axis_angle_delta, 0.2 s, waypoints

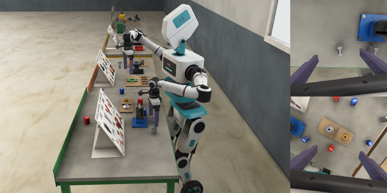R 396 -195 295, 0 0 -100, 0 -100 0, 128. L 394 289 119, -2 -4 -100, -15 -99 4, 128. Base. Camera 1010 1657 989, -34 -84 -43, -93 38 0

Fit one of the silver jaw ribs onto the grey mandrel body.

right position: 0.0 0.0 0.0
left position: 0.3 -0.6 0.2; rotation: 0.65 -0.48 -0.59 2.5
base: 0.0 0.0 0.0
